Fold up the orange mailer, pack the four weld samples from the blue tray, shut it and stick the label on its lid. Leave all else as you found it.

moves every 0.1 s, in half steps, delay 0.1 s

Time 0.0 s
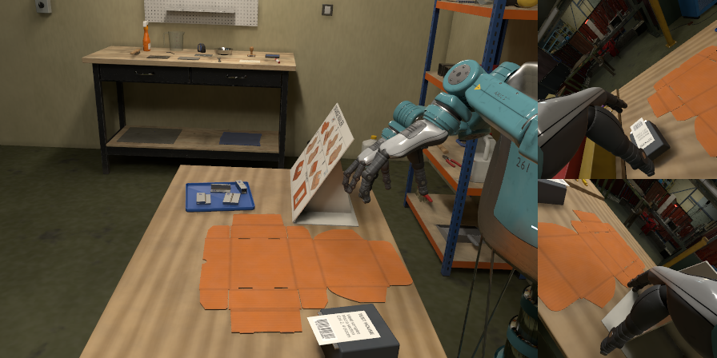C522 R575632564500600500403500476096t515488623i521606624m504606625e658596610 L562588456500600500597500524096t515512623i521394624m504394625e609551393

hold
R495492488497500501500 L500498491499502502500
R486480469490498501500 L499496477500502504500
R474464448484498504500 L497496464499504506500
R465454432478498506500 L496496459499506506500
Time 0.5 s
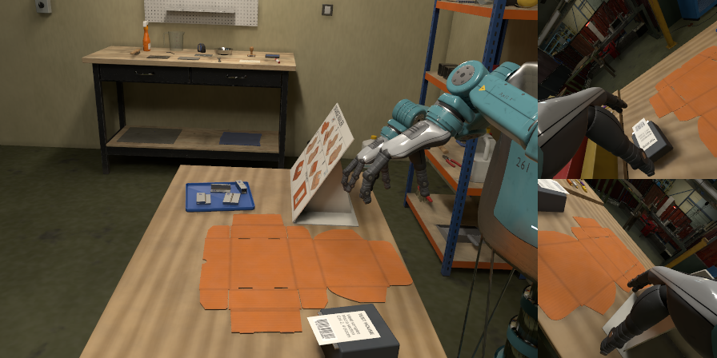C522 R572628558498600494403497475096t515488623i521606624m504606625e652596610 L561588451497600499597503522096t515512623i521394624m504394625e611551389

R461448423475496507500 L494494453500506509500
R459446422477496508500 L496492447499506511500
R457444422482496508500 L496492442499506511500
R453440425491496508500 L496492442500508509500
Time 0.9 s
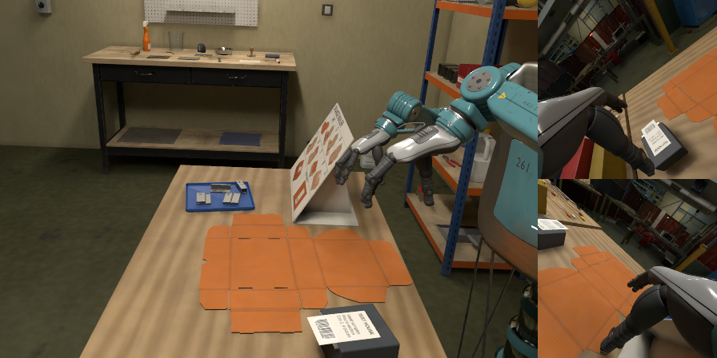C522 R563616540494597478404488474096t515488623i521606624m504606625e635596610 L560586441490600499598510518096t515512623i521394624m504394625e619553379

R450438430497494510500e388492471 L495492444500508509500
R449436436503494511500e392510448 L495492449498506508500
R449436436507494511500e390514431 L495492451497506510500
R445432432509494512500e387504420 L496492447499506511500
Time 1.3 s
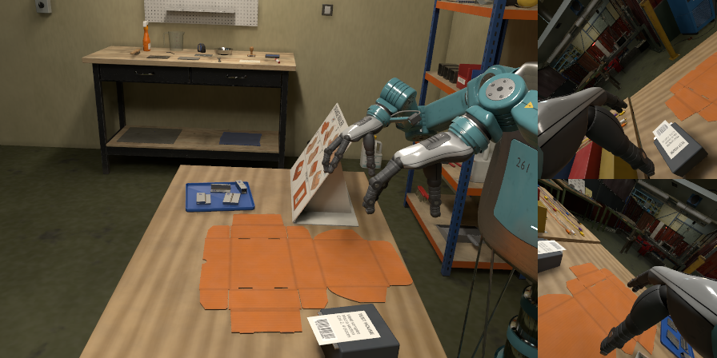C522 R552603527488597480406482470096t515488623i521606624m504606625e611597600 L559584429484599498598517513096t515512623i521394624m504394625e628554371

R441426430510494515500e391490413 L495494444499506511500
R439424429510492515500 L495494449500506509500
R444428433511492513500 L498494455498506508500
R452440443509494512500 L498494460499504506500
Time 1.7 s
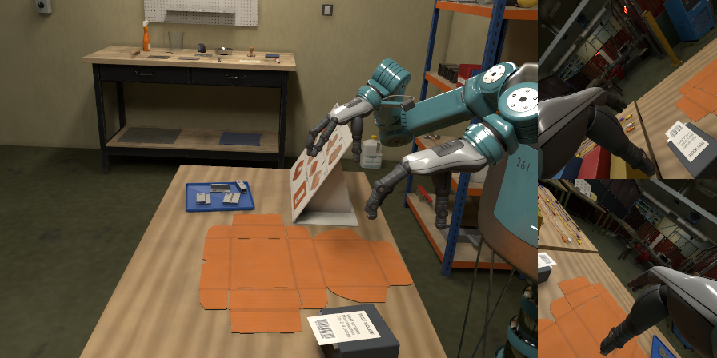C522 R539588512480597487410477463096t515488623i521606624m504606625e589593581 L558583419477597498597523508096t515512623i521394624m504394625e637555364

R465456457506496510500 L497496469499504506500
R482476478 L498498483
hold
hold
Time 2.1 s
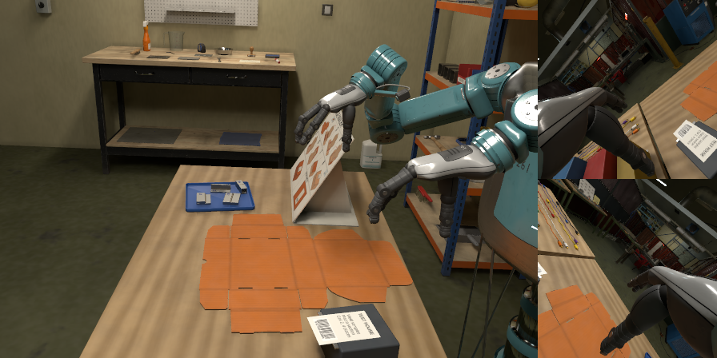C522 R535582507476597490412474461096t515488623i521606624m504606625e584589575 L557582414474597498596526506096t515512623i521394624m504394625e641556362

hold
hold
hold
R500500500 B499496499
B498490498
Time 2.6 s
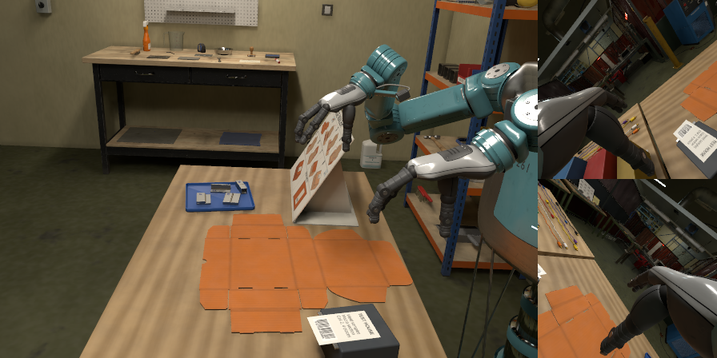C522 R535582507476597490412474461096t515488623i521606624m504606625e584589575 L557582415474597498596526506096t515512623i521394624m504394625e641556363

B497483496
B495477495
B494471494
B493466493
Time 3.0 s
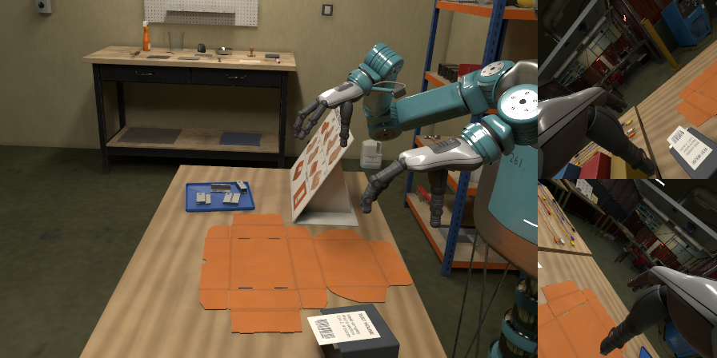C522 R535582519476597490411474462096t515488623i521606624m504606625e585589587 L556582426474597498596526505096t515512623i521394624m504394625e638556373

B492460492
B490455490
B489451489
B489447489
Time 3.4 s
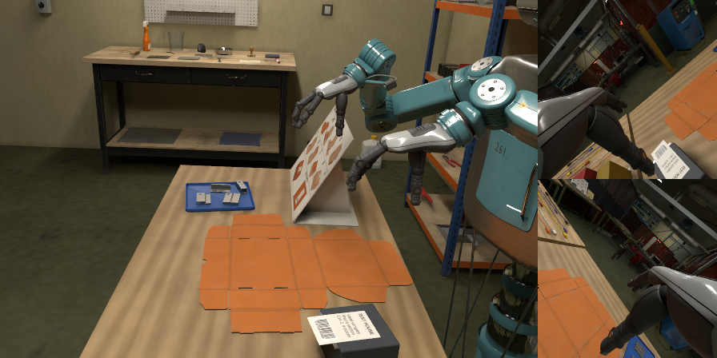C522 R535582543476597490410474465096t515488623i521606624m504606625e587589609 L553582450474597499597526502096t515512623i521394624m504394625e634556394

B488443488
B487439487
B486436486
B486434486
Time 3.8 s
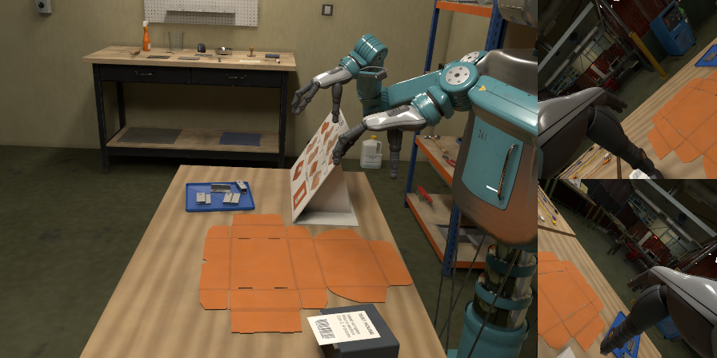C522 R536582576475597491409474469096t515488623i521606624m504606625e591589640 L551582482474597500597526498096t515512623i521394624m504394625e630556423

B486433486
B485432485
B485430485
B485430485
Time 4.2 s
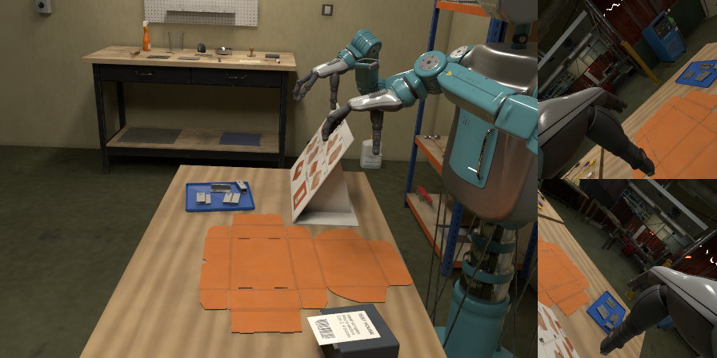C522 R540582614475597493407474473096t515488623i521606624m504606625e597589675 L550582519474597501596526494096t515512623i521394624m504394625e626556457

B485431485
B485432485
B486433486
B486435486
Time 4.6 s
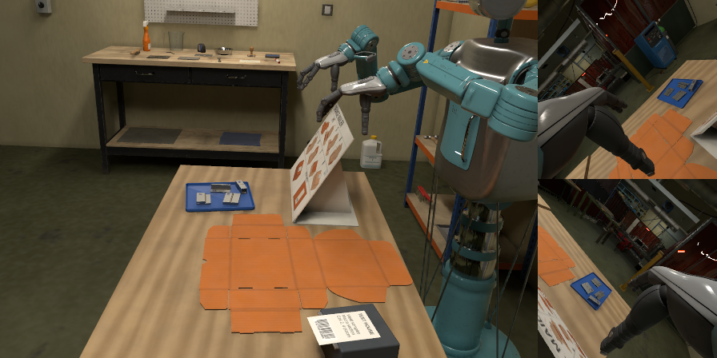C522 R545582651475597494406474477096t515488623i521606624m504606625e605589709 L551582556474597502596526489096t515512623i521394624m504394625e624556490

B487438487
B487441487
B488444488
B489448489
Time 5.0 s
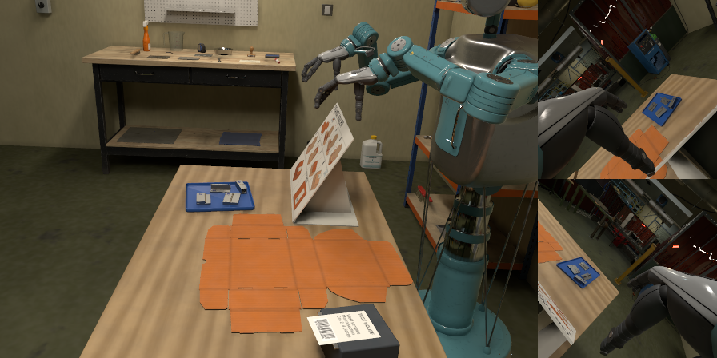C522 R551582683474597495405474481096t515488623i521606624m504606625e613589739 L553582588474597503595526485096t515512623i521394624m504394625e623556520

B490453490
B491458491
B493463492
B494469493
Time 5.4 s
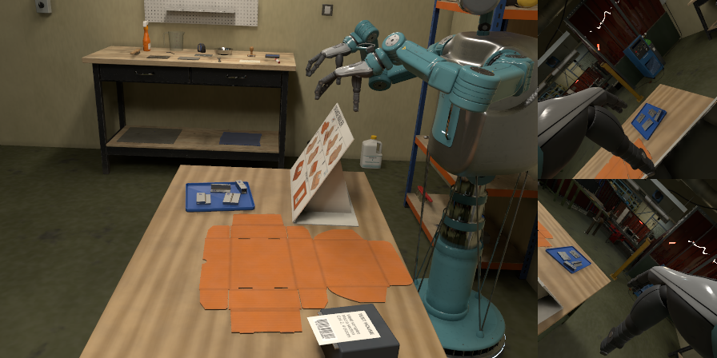C522 R556582707474597495405474484096t515488623i521606624m504606625e620589761 L555582612474597504595526483096t515512623i521394624m504394625e623556541

B495475495
B496480496
B497486497
B498493498
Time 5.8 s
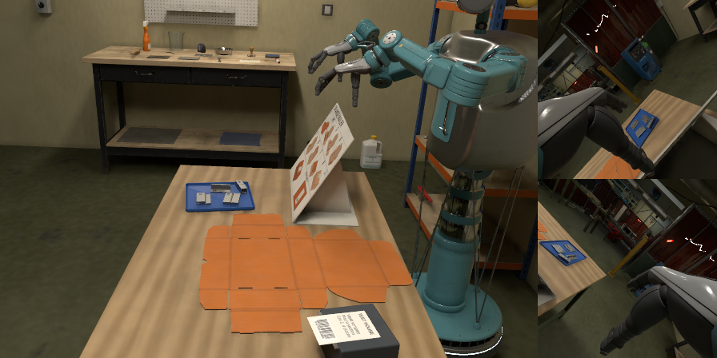C522 R558582718474597496405474485096t515488623i521606624m504606625e623589771 L556582623475597504595526481096t515512623i521394624m504394625e624556551

hold
hold
hold
hold
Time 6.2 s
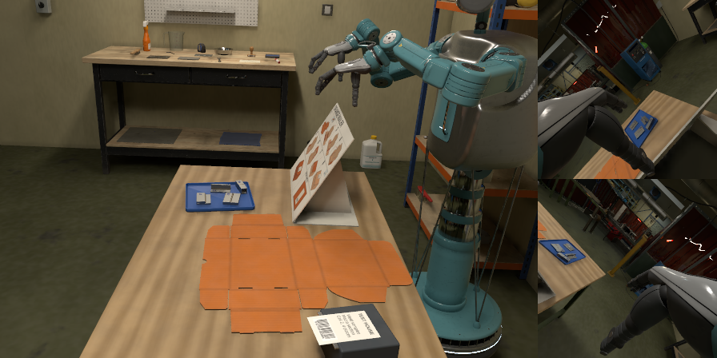C522 R558582718474597496405474485096t515488623i521606624m504606625e623589771 L556582623475597505595526481096t515512623i521394624m504394625e624556551

hold
hold
hold
B500499501
B500496505
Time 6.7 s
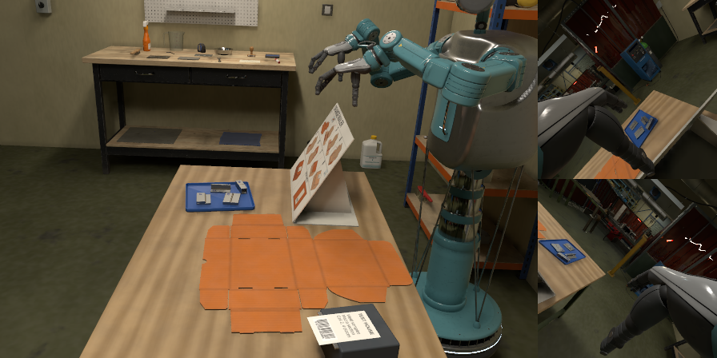C522 R558582718474597496405474485096t515488623i521606624m504606625e623589771 L556582623475597505595526481096t515512623i521394624m504394625e624556551

B500492512
B500487519
B501482526
B501477532
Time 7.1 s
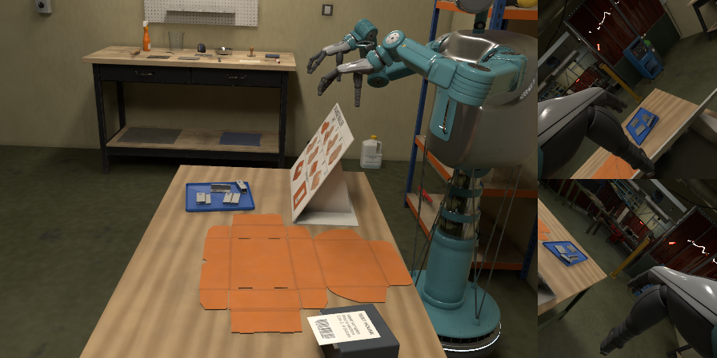C522 R556582716474597494406474480096t515488623i521606624m504606625e617589773 L559582621474597503596526487096t515512623i521394624m504394625e630556553

B501473538
B501469544
B502466549
B502462554
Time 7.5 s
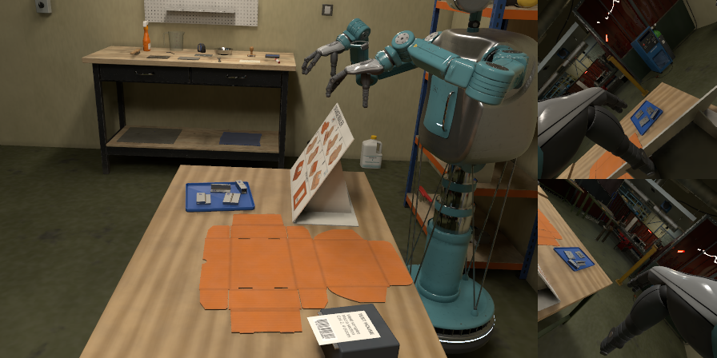C522 R550582711475597491409474467096t515488623i521606624m504606625e603589776 L566582618474597500597526499096t515512623i521394624m504394625e645556560

B503458559
B503455564
B503453568
B504450572
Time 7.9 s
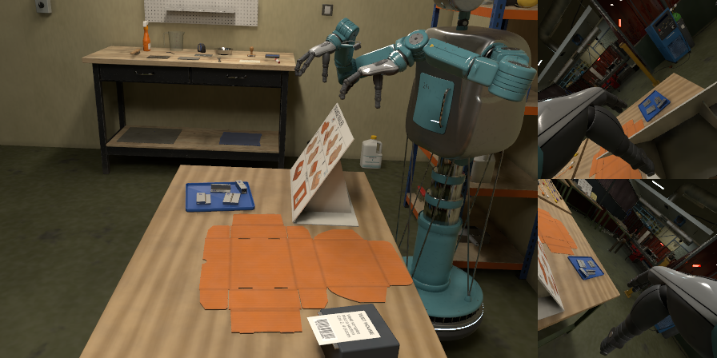C522 R542582703478597487417474450096t515488623i521606624m504606625e582589777 L576582614475597495595526518096t515512623i521394624m504394625e666556573

B504448575
B504446577
B505444579
B505443581
